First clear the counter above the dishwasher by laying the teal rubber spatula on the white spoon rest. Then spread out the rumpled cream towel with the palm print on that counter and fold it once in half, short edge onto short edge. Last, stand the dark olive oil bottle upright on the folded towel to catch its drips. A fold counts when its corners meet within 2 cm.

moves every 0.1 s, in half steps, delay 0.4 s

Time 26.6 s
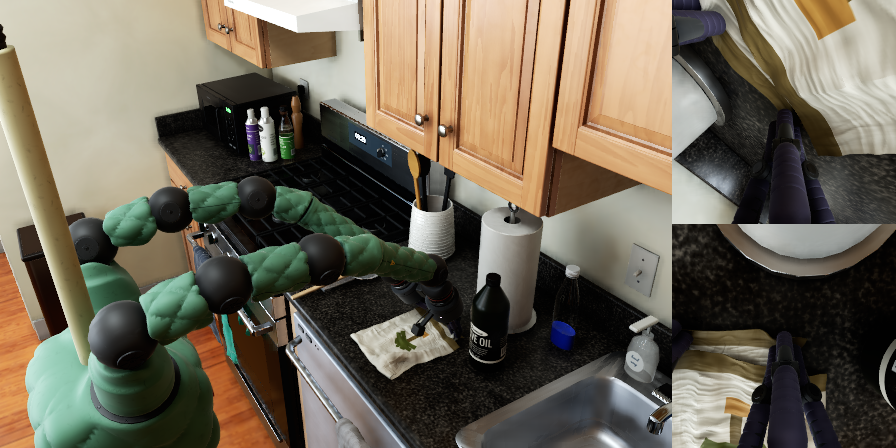C529 R561757555532592522587481455006e480659494 L551757578557581515422559479003e442659565

R480426489502486514500 L476428491480496499500
R476400484500480518500 L468404488473494500500
R469386479500476521500 L463390485469492501500
R469380477499474520500 L460382479469488501500
R469380474498472515500 L457382469470484502500
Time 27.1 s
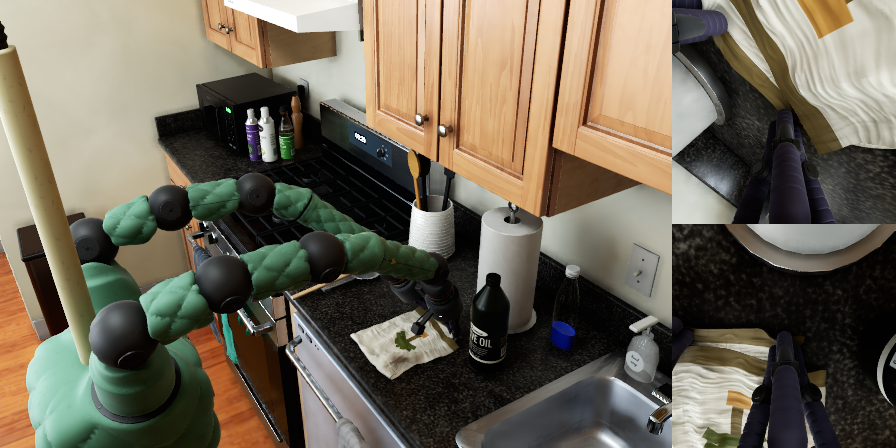C529 R560755554528593522589483458006e480656493 L550755577557581513422558477003e441656566

R472384471494470508500 L456384459471480504500
R474388467490468501500 L455388449474476507500
R477390464488468495500 L453392440478472508500
R477392464486468493500 L450394437479470510500
R480394465485468492500 L451394434479468510500
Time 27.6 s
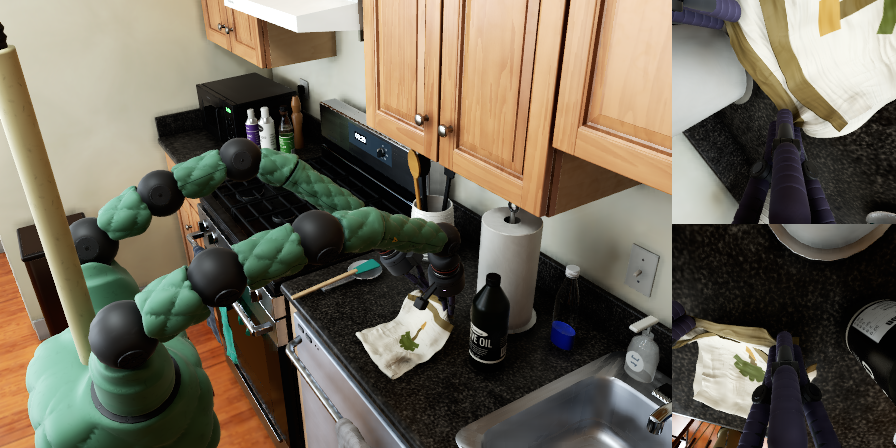C529 R555733550512596525596495473006e479642488 L543733574557582500425552460003e434635570

R480394465486468491500 L451394434479468510500
R480396465486468491500 L451394434479468510500
R480396465486466491500 L452394436479468510500
R483396462486466491500 L458394433480468507500
R488396462488468489500 L466396431480468507500
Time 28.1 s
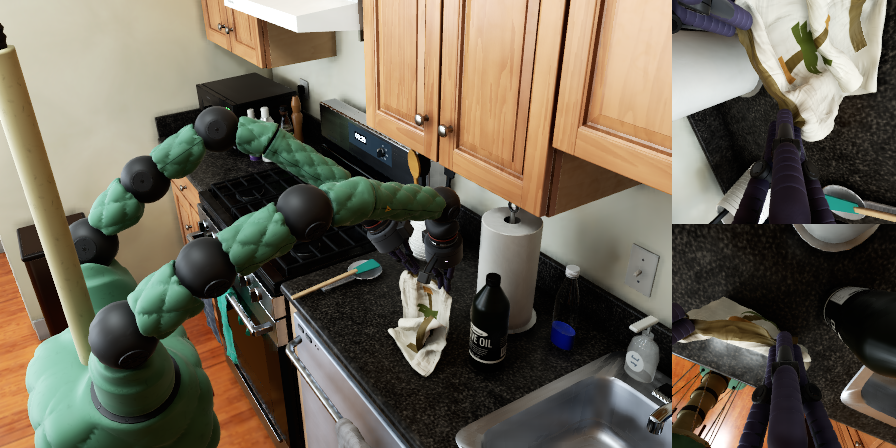C529 R551710543509598520600491496006e475626482 L534711562553585497433540438003e425615566

R497396460492468488500 L478396426479470503500
R503398458494468487500 L488398423476470500500
R509398455497468487500 L498400419475470498500
R513398457498468486500 L506400418475470495500
R514398456498468486500 L511398419473472494500
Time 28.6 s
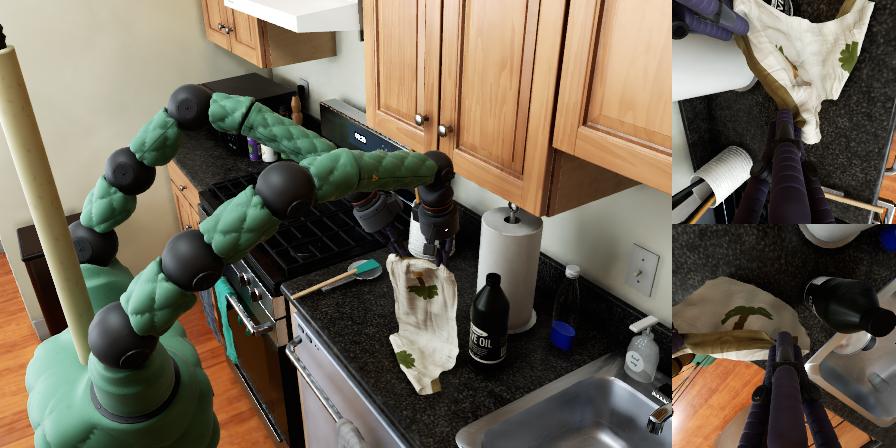C529 R548689535513598513596484521006e468613477 L525689548549587497448526419003e415601559

R517398456498466486500 L513398417475472493500
R514398456498466486500 L513398417474470491500
R514400456498468486500 L511400416475470493500
R516404454498468486500 L513404417474472491500
R519408452501470486500 L517410416474472491500
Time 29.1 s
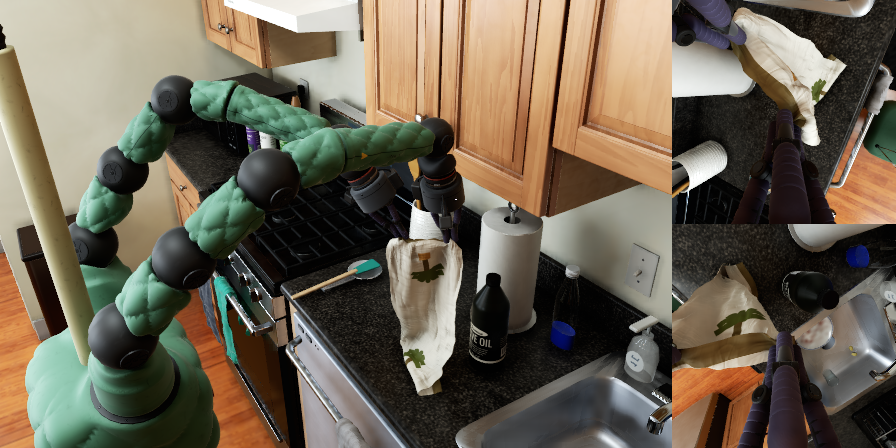C529 R550668526519597515587476544006e463605470 L525668531551586492467511406003e410595552

R522422446502472485500 L523424414474474488500
R527436439504474483500 L527436410473476487500
R532452433505476482500 L533450404473480484500
R533462429507478483500 L536462405473482481500
R533470434507482483500 L537472412476486481500
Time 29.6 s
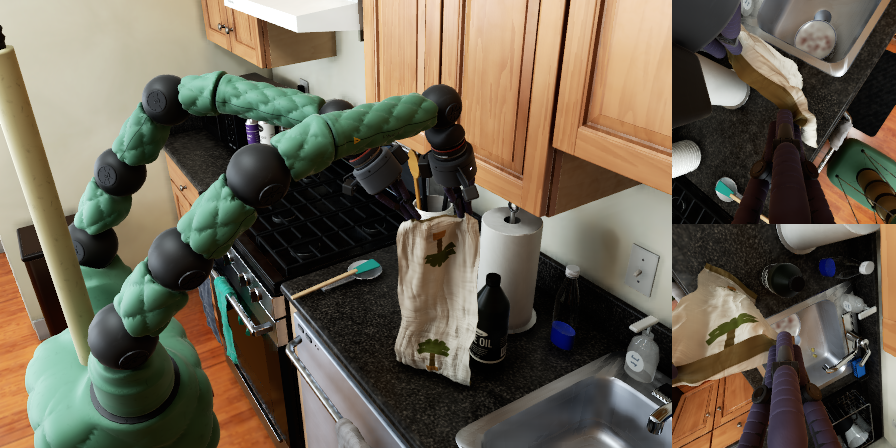C529 R554647516525595519571468563006e461601465 L529648513558581488488494401003e409593543

R529478442507484486500 L534478423480488483500
R523484459505488488500 L524484442484492488500
R513488473 L514488461488494489500
R505492488 L503492479
hold
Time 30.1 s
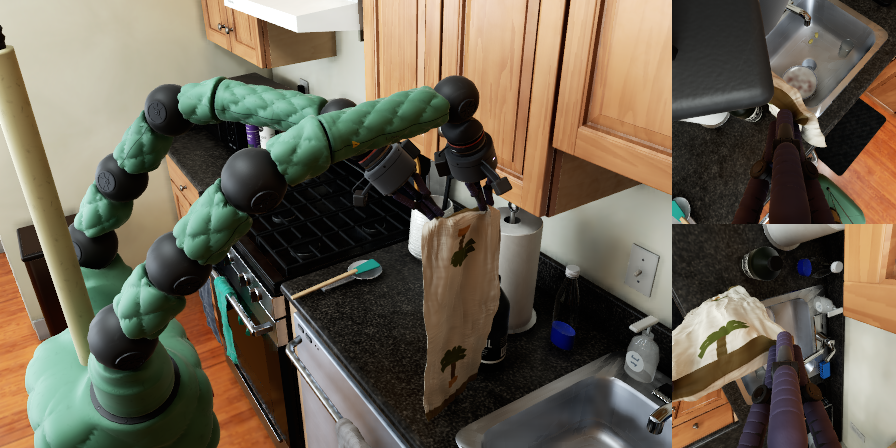C529 R561637502532591528555459573006e460599457 L537638494568571484502476403003e412595533

R497498503502500499500
R498500504
hold
hold
hold
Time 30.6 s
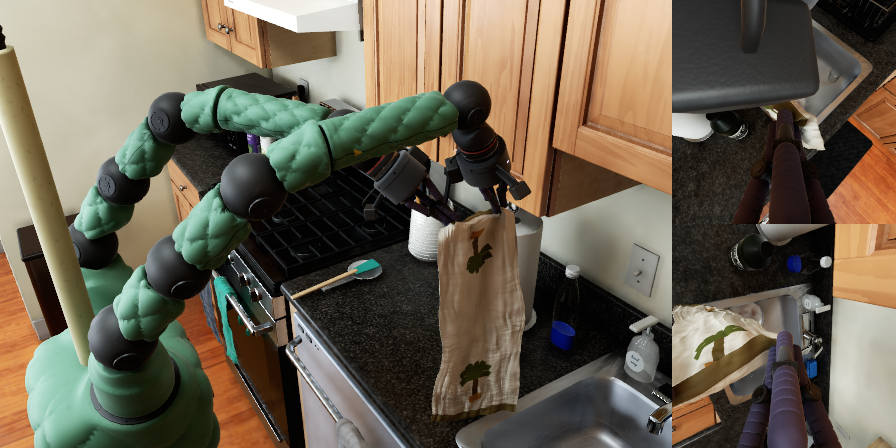C529 R564635495534588532548454575006e460599453 L541636485574565482505468405003e414597529

hold
R497508508500500500500 L491506502500500503500
R495520510497498503500 L491518505498500504500
R493542514495496507500 L489540509497500508500
R492560521494494511500 L486558517495500510500
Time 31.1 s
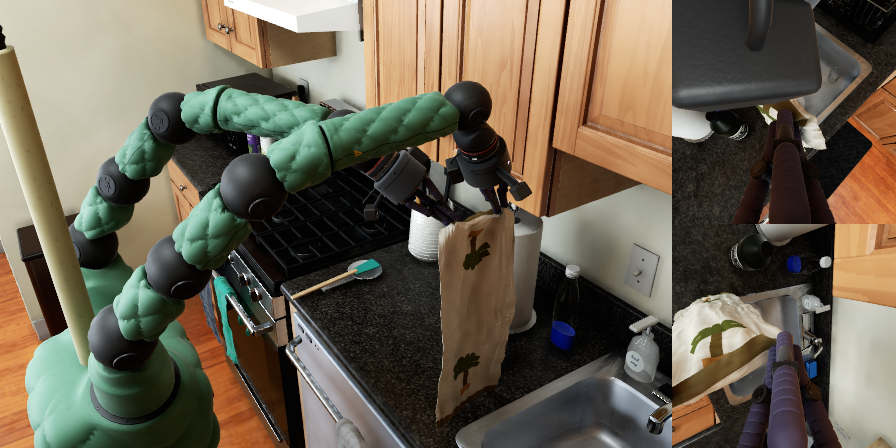C529 R565635495534588532548454575006e460600453 L541636485574565482505468405003e414597529

R485580534492492512500 L480578528498498513500
R477590547492492512500 L470588542499496514500
R466594561492494512500 L462594557502496514500
R458592571492496509500 L454592566505496514500
R453590580494496508500 L449590576506496513500
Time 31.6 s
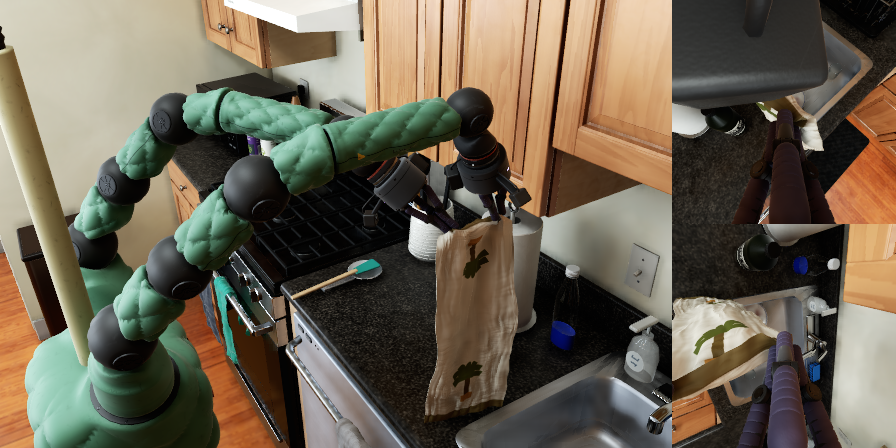C529 R564641496531590531548458577006e462601454 L541642486572567482507466406003e415598530

R452590585494496508500 L448588580509496513500
R450590586494498508500 L448590583509496513500
R450592586494498508500 L449590582509496513500
R450592586494498505500 L448590583509496513500
R450590586495498507500 L448590583509498513500e504502541
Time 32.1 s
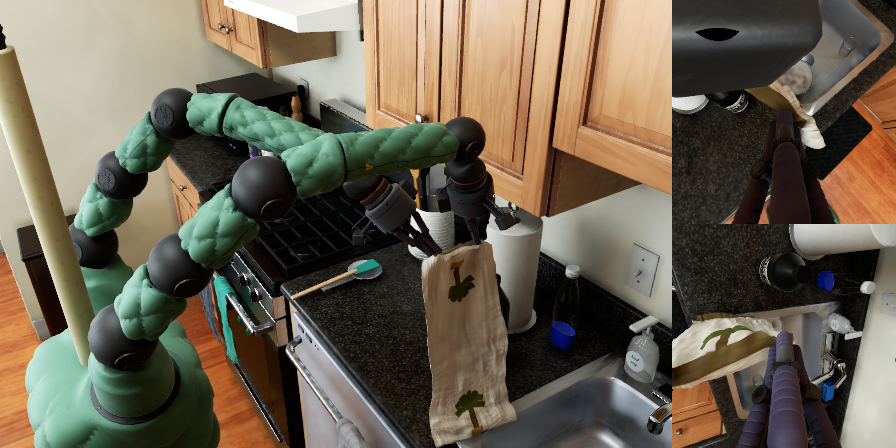C529 R558660508521594526547467581006e463603459 L535661497566574485514468406003e413597536

R452588585495498507500 L448590583509496513500
R452586585494498508500 L446592581509496513500
R452588582492496507500 L446590581509496513500
R452586582494496505500 L446590581509496513500
R452586582495496507500 L448588583509496513500
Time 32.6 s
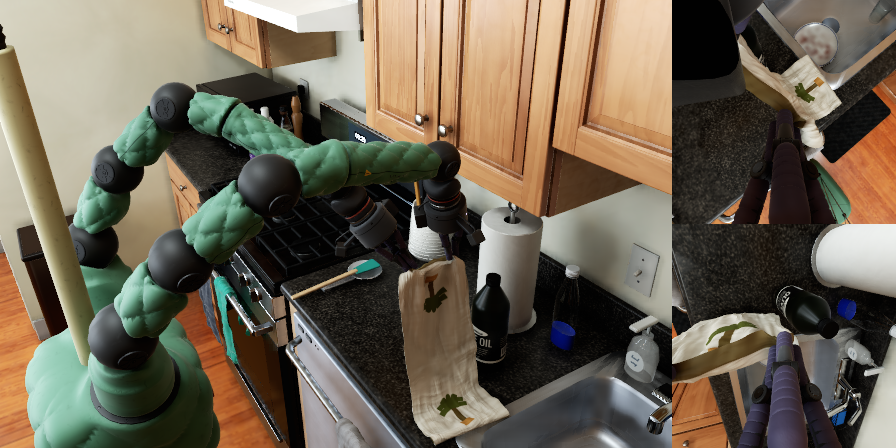C529 R548679525515596522547473584006e464606467 L525679514559580491519475405003e412596545

R452584582495498507500 L446590581509496513500
R452586582494498508500 L446590581509496513500
R452586582494498505500 L446590581509496513500
R452586582494496505500 L448590583509496513500
R453586580495496507500 L448588583511496512500
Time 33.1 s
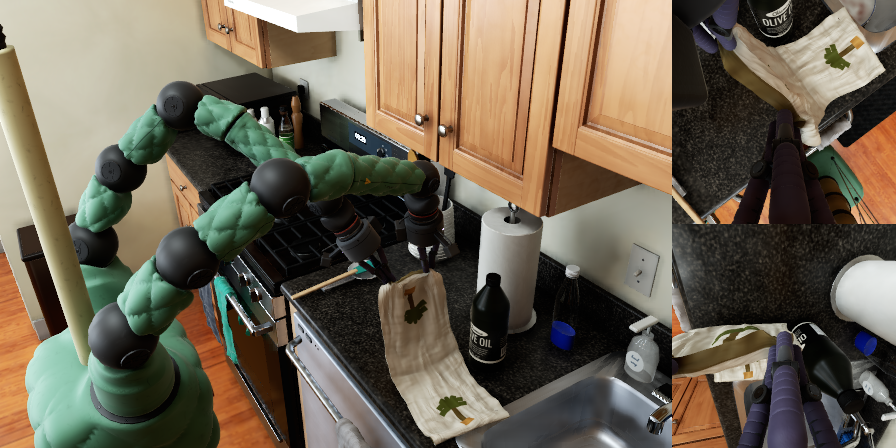C529 R539698543509598518547480586006e467613479 L516699531552585498524483404003e413599552

R453586580495496507500 L446588581511496512500
R452584579495498507500 L448588580509496513500
R454582578 L448586577508498512500
R455578576498498501500 L449584576508498512500
R458576571502498499500 L452580573508498509500
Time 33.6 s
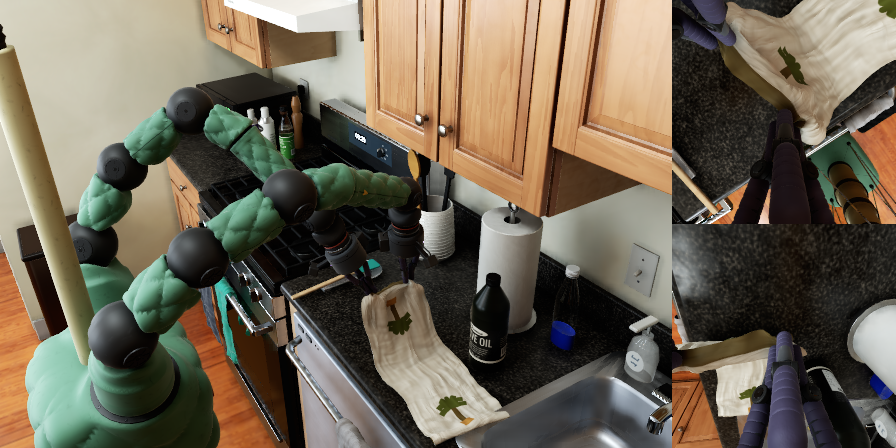C529 R529717560503599513546487588006e469625493 L506717548544590505529491405003e415605560

R460572570505498496500 L455576571507498508500
R460570567507498496500 L456574568507500505500e511548546
R462568565509500495500 L457572567507500505500
R463564561508500493500 L459568562507500505500
R468556555508500493500 L462560557507500505500
